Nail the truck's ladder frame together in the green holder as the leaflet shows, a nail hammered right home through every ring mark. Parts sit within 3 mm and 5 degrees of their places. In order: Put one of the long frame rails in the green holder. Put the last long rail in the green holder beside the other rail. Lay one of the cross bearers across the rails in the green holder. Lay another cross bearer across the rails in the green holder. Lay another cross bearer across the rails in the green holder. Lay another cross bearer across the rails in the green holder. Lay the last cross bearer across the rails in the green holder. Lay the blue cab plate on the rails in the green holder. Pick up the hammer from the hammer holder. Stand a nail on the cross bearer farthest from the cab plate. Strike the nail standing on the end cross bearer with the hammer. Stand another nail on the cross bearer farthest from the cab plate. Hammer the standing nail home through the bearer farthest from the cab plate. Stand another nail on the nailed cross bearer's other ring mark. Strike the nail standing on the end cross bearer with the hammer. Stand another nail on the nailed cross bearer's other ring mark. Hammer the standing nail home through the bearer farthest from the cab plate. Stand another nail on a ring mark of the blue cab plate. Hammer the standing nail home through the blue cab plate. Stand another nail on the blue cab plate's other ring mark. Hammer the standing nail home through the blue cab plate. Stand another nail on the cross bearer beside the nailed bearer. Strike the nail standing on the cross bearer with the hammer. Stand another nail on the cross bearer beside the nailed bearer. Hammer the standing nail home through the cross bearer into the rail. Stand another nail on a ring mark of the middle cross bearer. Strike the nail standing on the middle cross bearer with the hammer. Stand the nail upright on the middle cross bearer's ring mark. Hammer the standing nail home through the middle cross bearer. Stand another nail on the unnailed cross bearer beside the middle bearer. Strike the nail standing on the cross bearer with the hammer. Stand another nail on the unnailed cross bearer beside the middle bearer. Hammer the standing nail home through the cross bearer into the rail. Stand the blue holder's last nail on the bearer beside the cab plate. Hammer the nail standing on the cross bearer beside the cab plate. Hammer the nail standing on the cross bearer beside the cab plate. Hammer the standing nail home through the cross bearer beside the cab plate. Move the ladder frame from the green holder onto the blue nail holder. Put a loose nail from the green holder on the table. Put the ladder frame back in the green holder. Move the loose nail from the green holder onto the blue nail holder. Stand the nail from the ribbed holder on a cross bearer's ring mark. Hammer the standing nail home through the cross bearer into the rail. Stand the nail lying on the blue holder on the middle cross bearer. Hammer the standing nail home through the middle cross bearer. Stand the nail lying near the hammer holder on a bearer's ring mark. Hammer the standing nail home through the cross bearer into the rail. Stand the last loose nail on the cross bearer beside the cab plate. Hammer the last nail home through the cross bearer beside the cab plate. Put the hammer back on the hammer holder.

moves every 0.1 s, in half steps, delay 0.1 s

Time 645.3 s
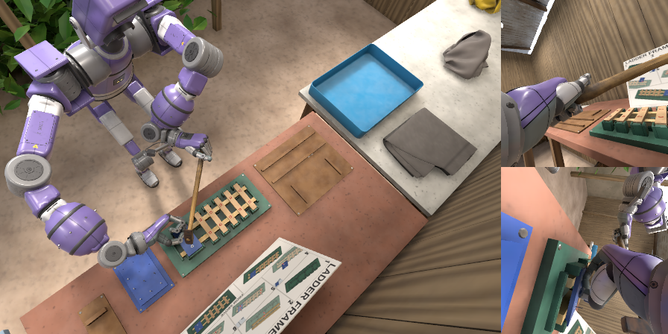C565 R467731298588546490512500599000t517540606i519551607m507544568r490541560e371679321 L484719355566562458430572496000t565404579i522463562m505459552r488459547e476660411

R490484497 L500498498496500500500
R479464492500504500500
R462446480500512500500
R457452471500520500500
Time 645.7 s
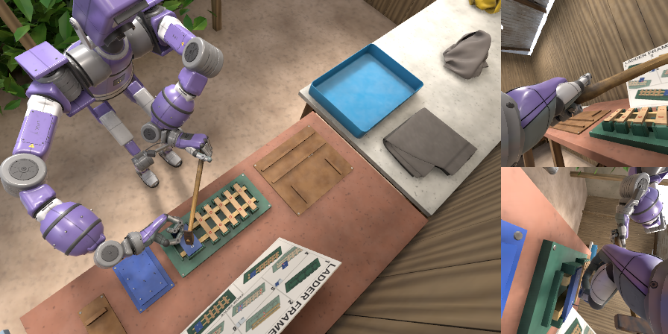C565 R463725296588547487514500599000t517540606i519551608m507544568r490541560e364675321 L484719355567562459431572497000t564404579i522463562m505459552r488459547e476660411

R474470465498528498500
R490486463498536498500
R498490464498538498500 L500500500494500501500
R500490464498538498500
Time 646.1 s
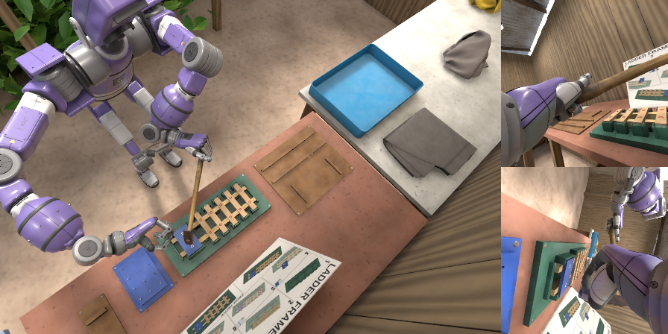C565 R458720288583546467537501593000t517540606i519551608m507544568r490541560e355673322 L484719355567562458431572496000t564404579i522463562m505459552r488459547e476660411

R502492462498538498500
R502494462498538498500
R502492462498540498500
R502492464498538498500t500502499r500500501
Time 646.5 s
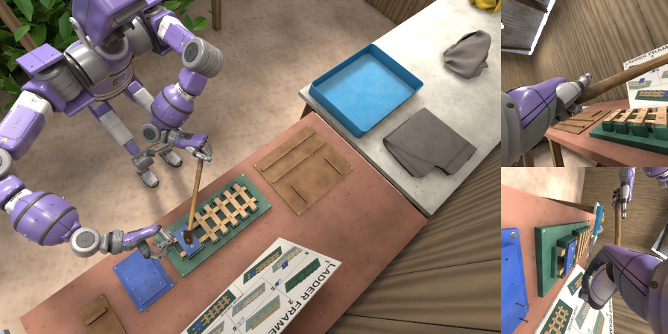C565 R459718278571544444561501579000t517540606i519551608m507544568r490541560e351672322 L484719355567561458431572496000t564404579i522463562m505459552r488459547e476660411

R502492464498538498500i500498499
R504492462498538498500
R504492462498538498500
R504492462498538498500t501501499i501499499
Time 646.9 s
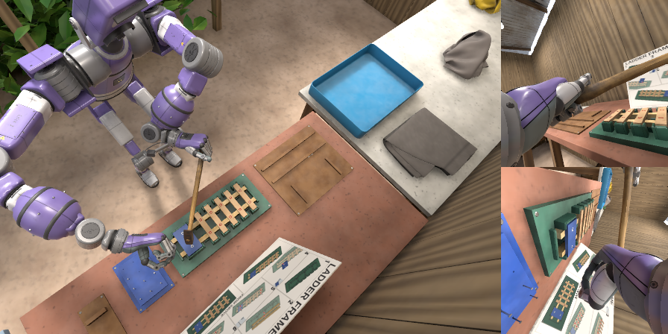C565 R459716269553542426581500558000t517540606i519551608m507544568r490541561e353670322 L484719355567561458431572496000t564404579i522463562m505459552r488459547e476660411

R504494464498536498500
R503494468498532498500
R503494474498526500500
R502496484500516500500
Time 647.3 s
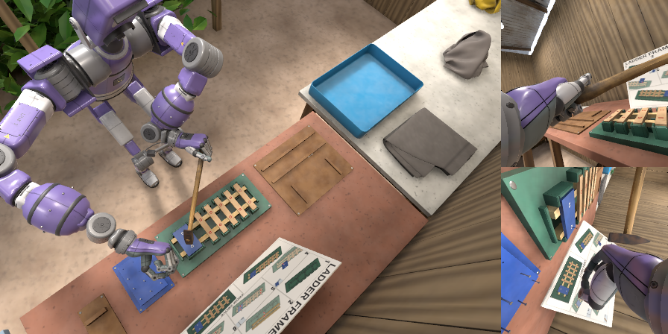C565 R459715261533541415593500536000t518539606i520551607m507544568r490541561e358667322 L484719355567561458431572496000t564404579i522463562m505459552r488459547e476660411

R501498494500508500500t500502499
L500498500
hold
hold
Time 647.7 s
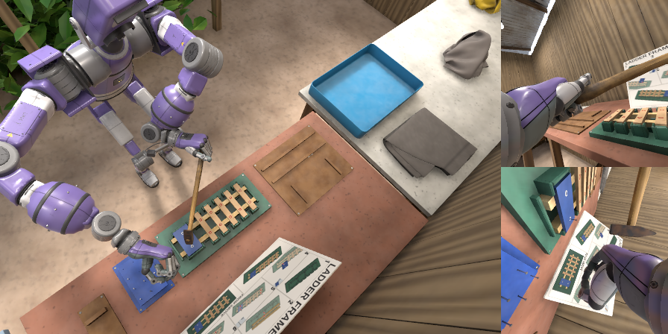C565 R459714260528541413595500531000t517539606i520551607m507544568r490541561e359666322 L484719355567561458431572496000t564404579i522463562m505459552r488459547e476660411

R502500500
R504500502 L504498502 B500498500
R506500505 L508498505 B499495501
R509500507 L509498507 B499493501
R511500511 L511498509496502502500 B498491501
R515500514 L517500512 B498489501
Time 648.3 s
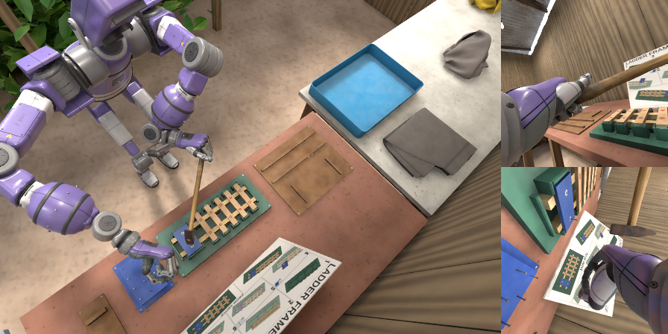C565 R459714260528541413595500531000t517539606i520551607m507544568r490541561e359666320 L484719355567561458431572496000t564404579i522463562m505459552r488459547e476659411

R517500514 L519500514 B497487502
R519500514500502500500 L521498514 B497486502
R520500516 L523498515e512488515 B496486502
R522500517 L522498517 B496485502
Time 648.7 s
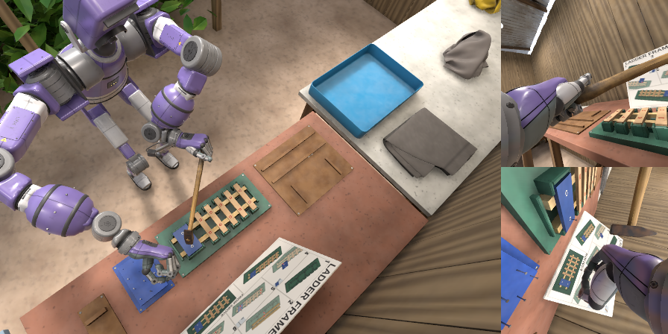C565 R459714260528541413595500531000t517539606i520551607m507544568r490541561e358665317 L485719355566562458431572496000t564404579i522463562m505459552r488459547e474658412

R518500516 L520498516 B497485502
R518500516t500503499i499498499 L523498515 B497485502
R519500514 L521498512496502502500 B497487502
R517498514i500498499 L519498514 B497488502
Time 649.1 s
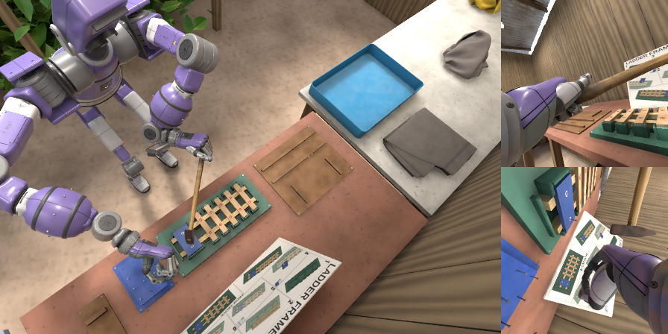C565 R459715260529541413595500531000t517540606i519551607m507544568r490541561e356665313 L484719355567562458431572496000t564404579i522463562m505459552r488459547e472656412

R515498512500502500500t501502499 L515498512 B498490501
R511500509 L511500507 B498492501
R509500507 L509500507 B499494501
Rt500501499 L505498507 B499496501
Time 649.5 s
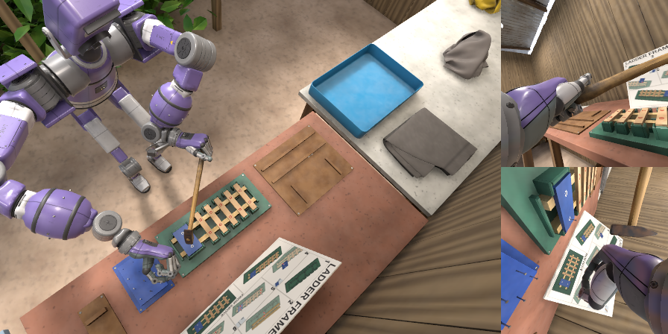C565 R459714260528541413595500531000t517540606i519551607m507544568r490541561e356664311 L485719355566562458431572496000t564404579i522463562m505459552r488459547e471656413

R502500502
hold
Ri500499499
hold
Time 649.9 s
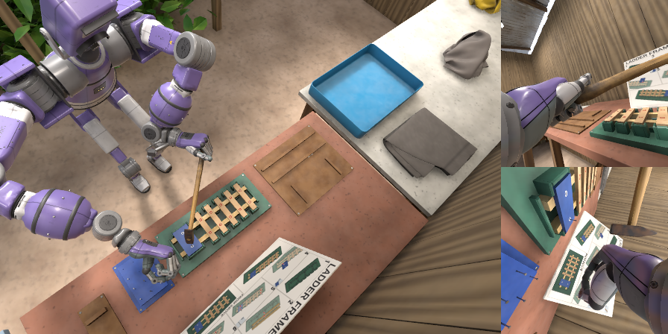C565 R459714260528541413595500531000t517539606i520551607m507544568r490541561e356664311 L484719355566562458431572496000t564404579i522463562m505459552r488459547e470656413

hold
L496380479453502503500e519468544
L494266459415504505500e522430577
L496372483453504503500t498499500e523476549
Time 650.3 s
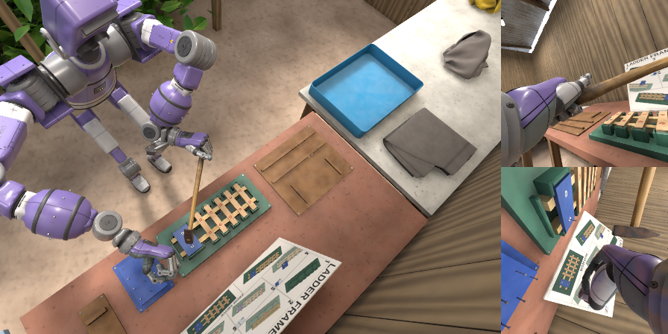C565 R459715260528541413595500531000t517539606i519551607m507544568r490541561e356664311 L484702351566553446430569482000t564404579i522463562m505459552r488459547e473648421

L500606522536502498500t500501501e516560482
L506766539593502494500e503618434
L505818549612502492500e478650411
L498702536571502494500e476606441
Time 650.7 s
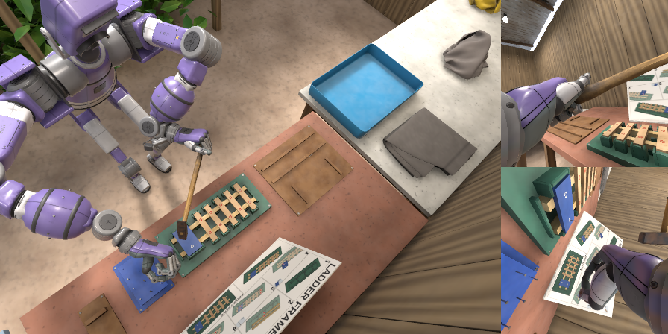C565 R459715260528541413595500531000t517539606i519551607m507544568r490541561e356664311 L485728356566566464431572506000t564403578i522463562m505459552r488459547e473668411

L494476503494500501500e518504520
Rt501502499 L501302474443498508500e538414573
L501204452411498508500e521372581
Ri500498499 L495230455411500506500t498500502e500394558
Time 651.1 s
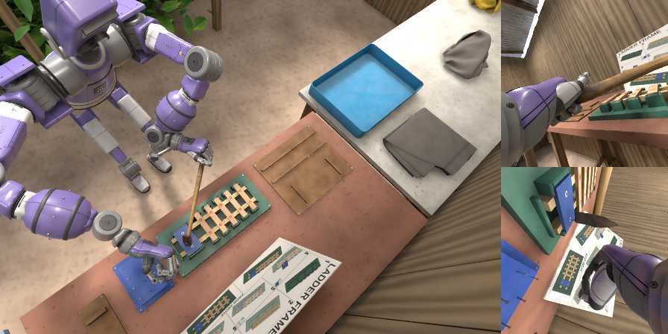C565 R460714260528541413595500531000t517539606i519551607m507544568r490541561e356664311 L484715354565559453430571493000t564403578i522463562m505459552r488459548e477658420

L496464498490500501500t500501501e501484510
L504710535575500494500t501502502e497578451
L508824551614500490500e486636422
L503772547596502490500e472630428
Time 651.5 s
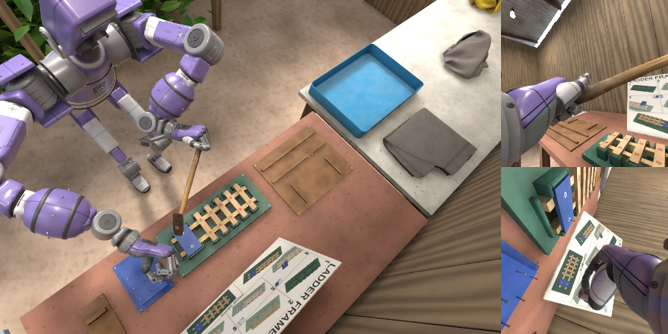C565 R459714260528541413595500531000t518539606i519551607m507544568r490541561e356664311 L484722355566563459431572500000t563403578i522463561m505459552r488459548e476669414

L495528510510502499500e495512491
Re502500500 L496306477441498508500e522400555
L499194452404498510500e518362576
L495222455407500506500t499500501e503390563
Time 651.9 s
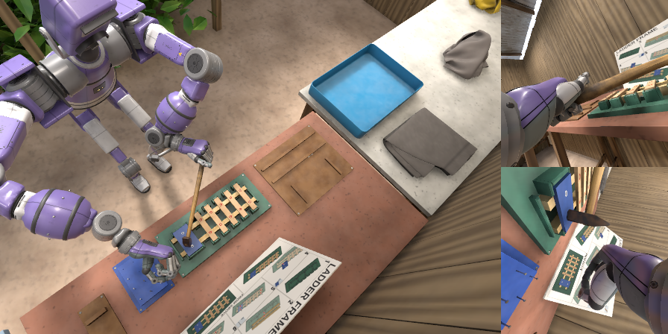C565 R459715260528541413595500531000t518539606i519551607m507544568r490541561e356664311 L484716354565560454430572494000t563403579i522464562m505459552r488459548e477659420

L498458498486500500500t500501501e503484512
L504708535571500494500t501501501e507590458
L508832551615502493500e488648424
L503774547597502493500e475632435
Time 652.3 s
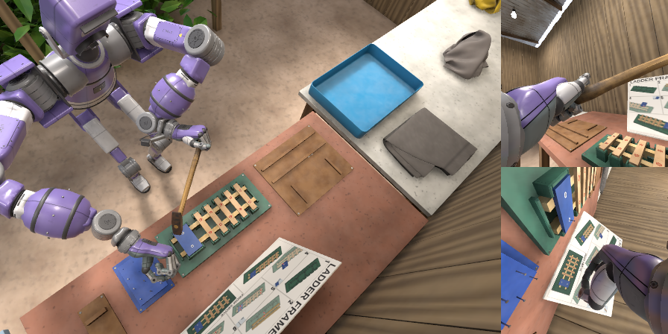C565 R459714260528541413595500531000t518539606i519551607m507544568r490541561e356664311 L484722355566563459431572500000t563403578i522463561m505459552r488459548e476670414

L495526510510500499500e500514496
L496338483451498507500e520418542
L501338476457498503500
L499424488482500500500t499501502
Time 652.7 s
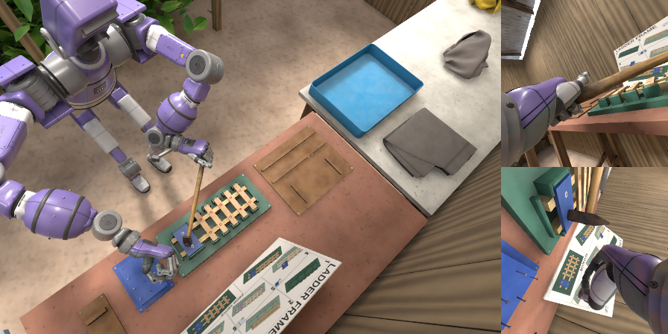C565 R459714260528541413595500531000t518539606i519551607m507544568r490541561e356664311 L484722356566562457431572499000t563403578i522463562m505459552r488459548e478665418

Lt501502503
Lt501502502
hold
hold
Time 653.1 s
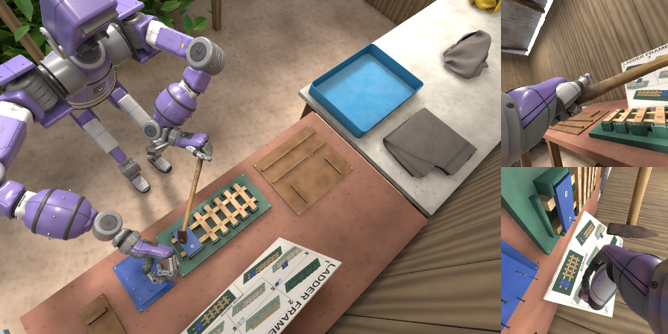C565 R459714260528541413595500531000t518539606i519551607m507544568r490541561e356664311 L484719355566562457431572499000t564403579i522463561m505459552r488459548e478665418

L498498502
L498498502
hold
hold
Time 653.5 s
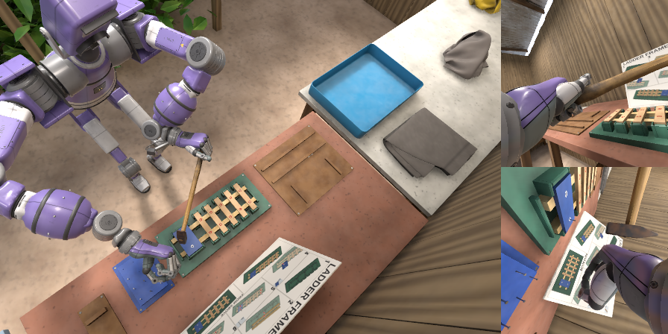C565 R459714260528541413595500531000t518539606i519551607m507544568r490541561e356664311 L484719355566562457431572499000t563403579i522463561m505459552r488459548e477665418

L501358476447496506500e489426523
L498264462414492511500e482388538
L495428493469494505500t498499500e487458507
L502692534561496499500t501502502e494574447
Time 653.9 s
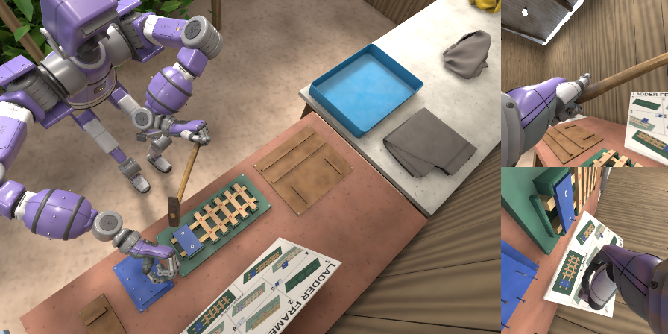C565 R459714261529541413595500531000t518539606i519551607m507544568r490541561e356664311 L483693351566549443429566475000t562402577i522462561m505459552r488459548e475651421

L509824549610500492500e485640414
L505792549602500491500e470646420
L496552514518500500500t501501501e494530485
L494326479447500508500e520402553
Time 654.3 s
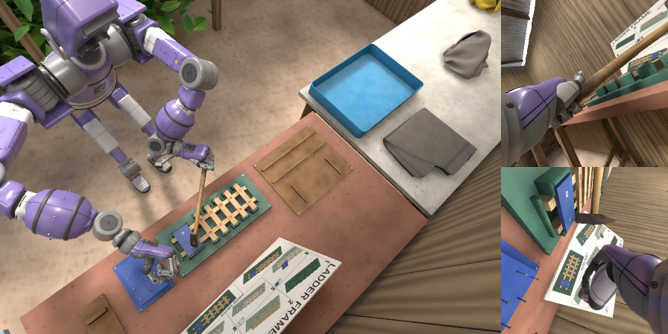C565 R459714260528541413595500531000t518539606i519551607m507544568r490541561e356664311 L484739359568567471432573508000t558397571i523461562m506460553r488462549e473673409

Ri500499499 L497196449407500508500e517348580
Rt500501499 L494202449401502505500t499501502e502374573
L496440496480502502500t499500501e500472518
L504692533567500495500t501501501e499572454
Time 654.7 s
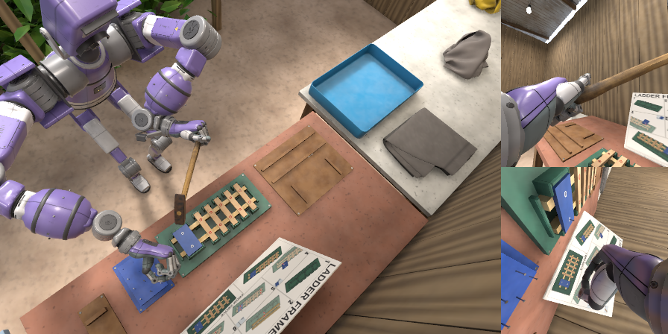C565 R459714261529541413595500531000t517539605i519551607m507544568r490541561e356664311 L483694351566548442429565474000t562401577i522462561m505459552r488459548e474651421

Ri500499500 L509822549614500492500e483640414
L503784549602502491500e469644420
Rt500502500 L494552513518500498500e497528488
L494328479447500508500e519406550
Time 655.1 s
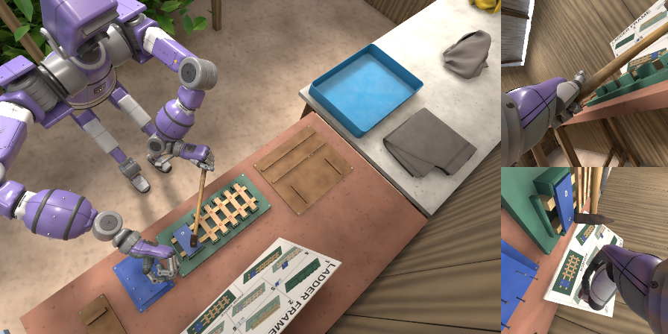C565 R459714260528541413595500531000t517539605i519551607m507544568r490541561e356664311 L484739359568567471432573508000t559396571i523461562m506460553r488463549e472673409

L499198452407500508500e519348583
L495206451403500505500t499501502e504378573
Ri501498499 L496438496480500502500e502474518
L502688532565502495500t501502501e505582458
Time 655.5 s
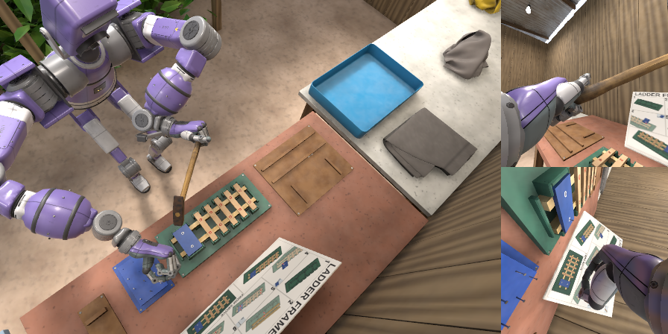C565 R459714261529541413595500531000t517539606i519551607m507544568r490541561e356664311 L483694351566548442429565473000t561401576i522462561m505459552r488459548e474651421

L508824551614502490500e491650421
Ri500498499 L505788549604500491500t502502502e472648425
L496558516520500498500e492532483
L494354485457500507500e519420544
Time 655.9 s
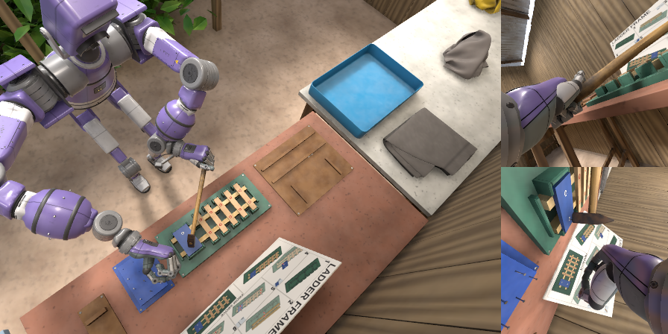C565 R459715260528541413595500531000t517539606i520551607m507544568r490541561e356665311 L484740359568567470432573508000t558396570i523461562m506460554r488463550e473674410

L501330476455500505500e515402546
L499418488t500502502e504456521
L498488500
Lt501501501
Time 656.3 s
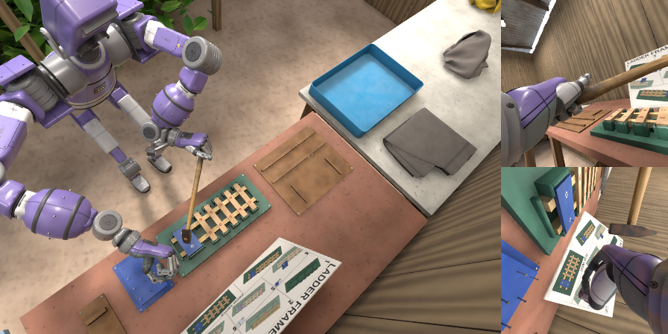C565 R459714260528541413595500531000t517539606i520551607m507544568r490541561e356664311 L484719355567562458430572495000t562403578i522463561m505459552r488459547e475662416

hold
hold
L499360476447500504500e499438532
L496270459413500507500e496406552
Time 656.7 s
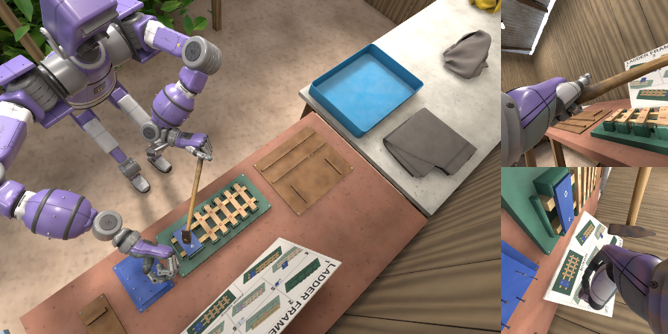C565 R459715260528541413595500531000t517539606i520551607m507544568r490541561e356664311 L484708353567557452430570487000t564404579i521464562m505460552r488459548e475657418

L495438493472500503500t497499500e498474514
L502702534567500497500t501502502
L509826549614500492500e493652421
L503796549604500491500e476654427
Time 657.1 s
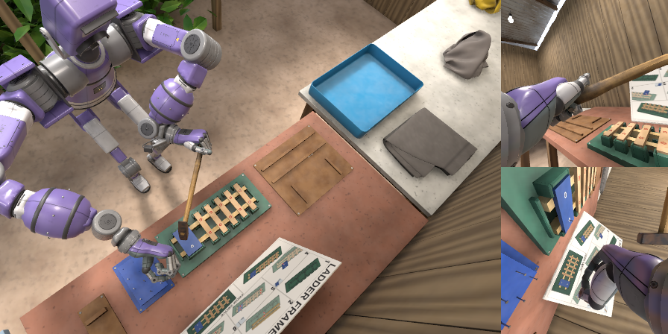C565 R459715260528541413595500531000t517539606i520551607m507544568r490541561e356664311 L485730357568566468431572504000t563403578i522463561m505459552r488459548e474668412

L494552513516502498500e495532487
L494326479447502508500e521402551
L499198452406500510500e512338574
L493210451403500507500t499501502e497366566
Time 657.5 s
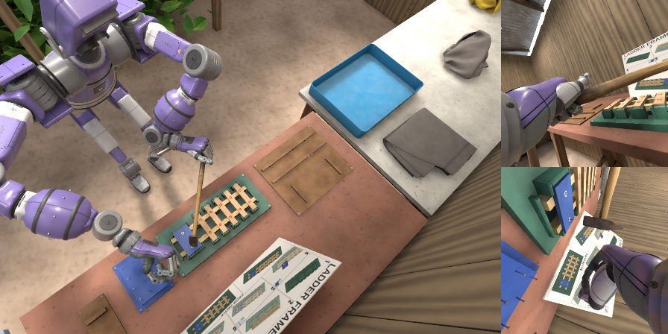C565 R460714260528541413595500531000t517539606i520551607m507544568r490541561e356664311 L485708352566555450430569483000t564403578i522463562m505459552r488459547e475657418

L494446495482502500500t499501501e498474514
L504694533569502493500t501502501e503584456
L509822549614500492500e494652425
L503792549604500491500e472652425
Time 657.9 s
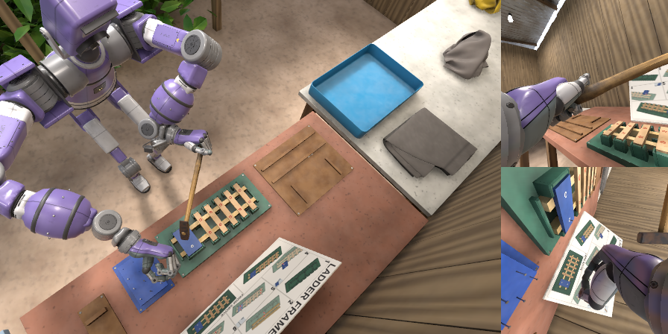C565 R459715260528541413595500531000t517539606i520551607m507544568r490541561e356664311 L485731357567566467431572505000t562403578i522463562m505459552r488459547e474668412

L494548513516500498500e495526487
Ri500499499 L494324479447500508500e519402548
L499198452409500508500e512338574
L495204451403500505500t500501502e497364566
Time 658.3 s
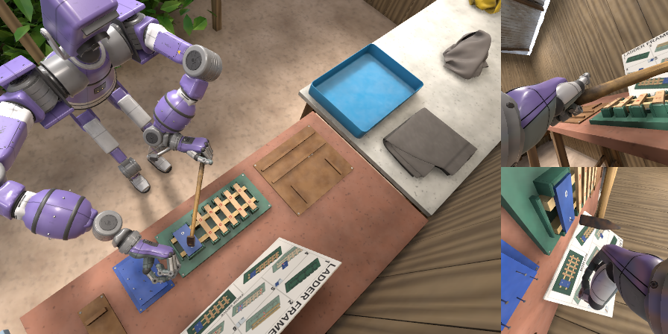C565 R460714260528541413595500531000t517539606i519551607m507544568r490541561e356664311 L484709353566556450430570485000t563403578i522463561m505459552r488459548e475658417

L495432493478500502500e498468516
L504692533569500495500t501501502e505582458
L508828551616502491500e492654423
L503784547600502491500e474648429
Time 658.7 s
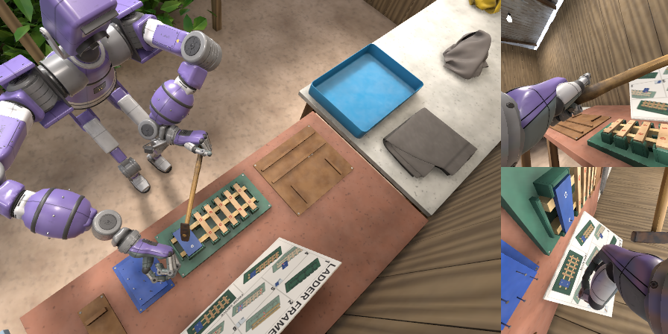C565 R459715260528541413595500531000t517539606i519551607m507544568r490541561e356664311 L485730357568566467431573504000t565404579i522463562m505459552r488459547e474668412

L494556515518500498500e494530485
L494326479447500508500e519402548
L499194452406500510500e514336576
L495206451401502505500t499501502e499364568
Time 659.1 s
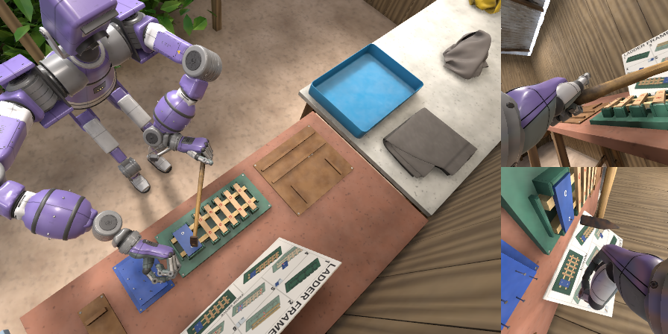C565 R460714260528541413595500531000t517539606i519551607m507544568r490541561e356664311 L485709353566556451430569484000t563403579i522463562m505459552r488459547e475658417

L495436493478502500500t500501501e498468516
L502690532567500495500t501502501e499574454
L508828551615500493500e485644416
L503782547602500491500e466644422
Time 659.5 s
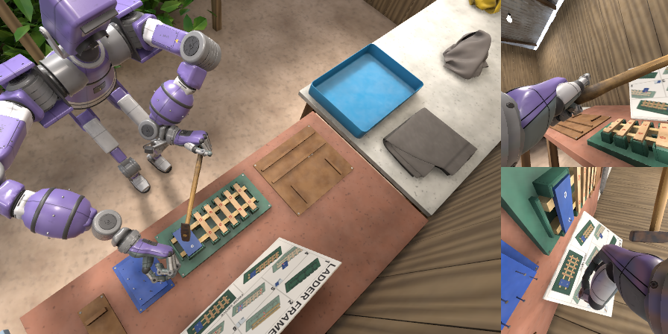C565 R459715260528541413595500531000t517539606i519551607m507544568r490541561e356664311 L485731357568566467431573504000t562403579i522463562m505459552r488459547e473667411

L494554515520500498500e494528485
L494322477445502508500e522402553
L499204454409502508500e521350581
L495200451401500505500t500501502e506370575
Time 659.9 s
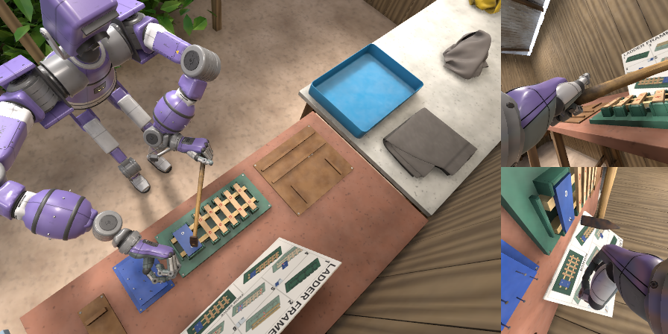C565 R460715260528541413595500531000t517539606i519551607m507544568r490541561e356664311 L484711353566556451430570485000t563403579i522463562m505459552r488459547e475658417

L497414492472500501500t500500501e503464525
L503672528561500497500t501501501e500566460
Ri501498499e498502500 L507822549614500492500e485638416
L505800549606502489500e469650420
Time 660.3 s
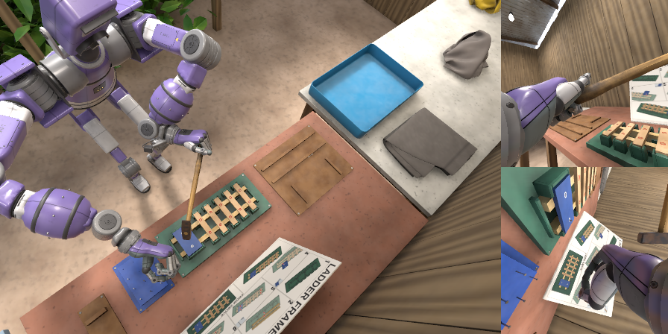C565 R459715260528541413595500531000t517539606i520551607m507544568r490541561e356665311 L485728356568565465431572502000t564403578i522463562m505459552r488459547e473666412

Ri500498499 L496584520530502497500e492544479
Rt501502499 L492340483451500507500t508509510e521410547
Ri500498499 L499212456413500509500e522350579
L496192447399502507500t500502503e506366577
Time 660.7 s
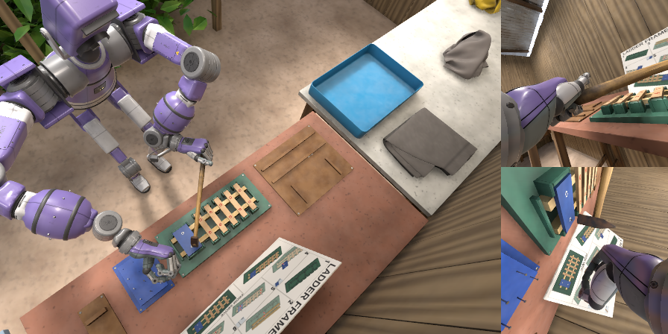C565 R460714260528541413595500531000t517539606i519551607m507544568r490541561e356664311 L484712353567557452430570486000t564403578i522463562m505459552r488459547e474659416

L495390487464502502500e503456530
L503652528553500496500t501501501e500558464
L507810549608500492500t502503503e487632420
L504812551610500490500e465656414
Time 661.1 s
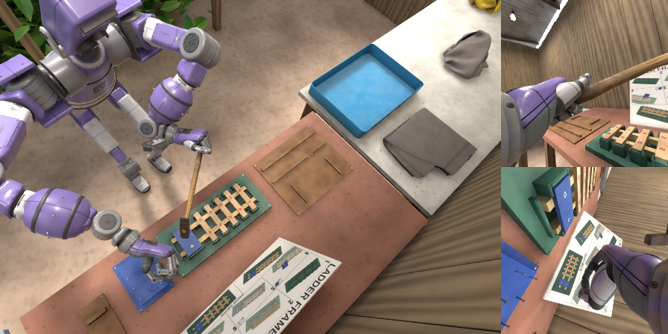C565 R459715260528541413595500531000t518539606i520551607m507544568r490541561e356665311 L485728356567565464431572501000t564403579i522463562m505459552r488459547e473665412

L498604522536500498500e485554470
Re500500500 L493370487461500508500e518426540
L498324478453500505500e521396551
L497408488478502500500t500502503
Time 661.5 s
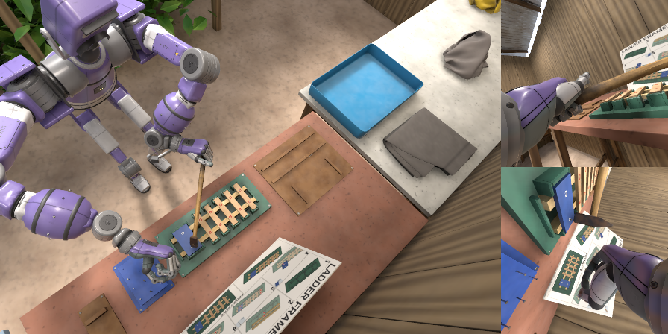C565 R459714260528541413595500531000t518539606i520551607m507544568r490541561e356665311 L484722356567562459431572495000t563402578i522463562m505459552r488459547e474663413

Lt500501502
L502496498t501501501
hold
hold
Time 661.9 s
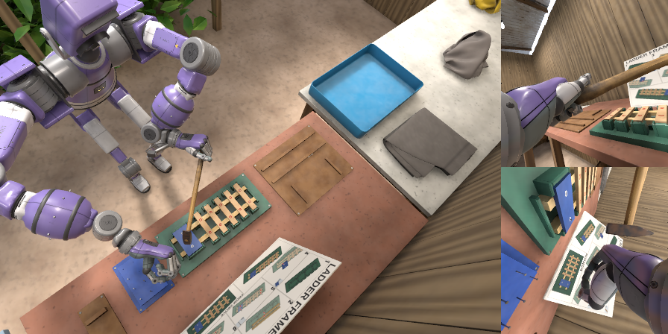C565 R459714260528541413595500531000t518539606i520551607m507544568r490541561e356665311 L484720355567561459431572496000t564403579i522463562m505459552r488459547e474661414

L497360475447500506500e508448539
L496268459413500509500e507414561
Ri500499499 L497432492470500503500t497499500e504476519
Rt500501499 L502698534565502497500t500502502e499584452
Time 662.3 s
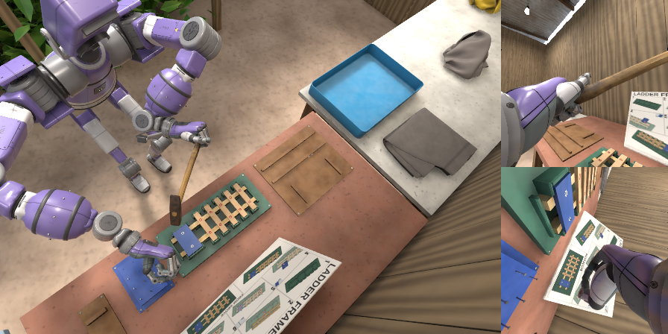C565 R459714261529541413595500531000t518539606i520551607m507544568r490541561e356664311 L483695351566548442429566474000t562401577i522462561m505459552r488459548e474652420

L506830551614502492500t502503503e485646416
L505796549604500491500e472652425
L496578518526500499500e505558492
L496362485459500508500e531436550
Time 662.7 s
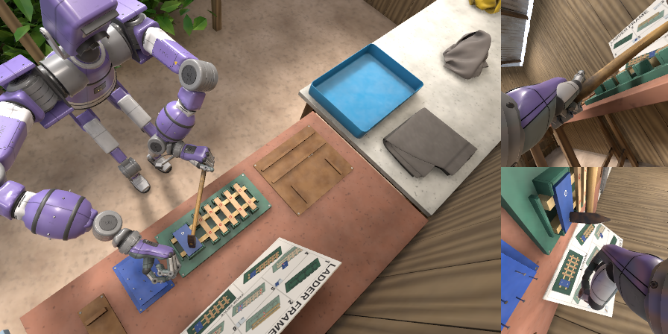C565 R459714260528541413595500531000t517539606i520551607m507544568r490541561e356665311 L484743359568567471432573509000t557395569i523461563m506460554r488463550e473676410

L501230458419500507500e517352566
L496184445397500507500t501503503e495346566
Ri500498500 L492364481455500503500t499500501e495436530
L501620524545500495500t501501501e503550474
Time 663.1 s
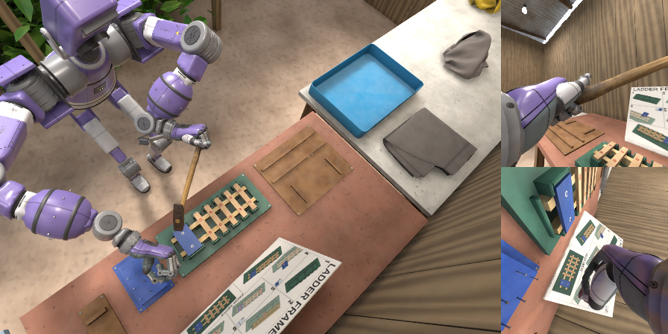C565 R459714260529541413595500531000t517539606i519551607m507544568r490541561e356665311 L483693350566546440429565472000t562401576i522462561m505459552r488459548e475652421

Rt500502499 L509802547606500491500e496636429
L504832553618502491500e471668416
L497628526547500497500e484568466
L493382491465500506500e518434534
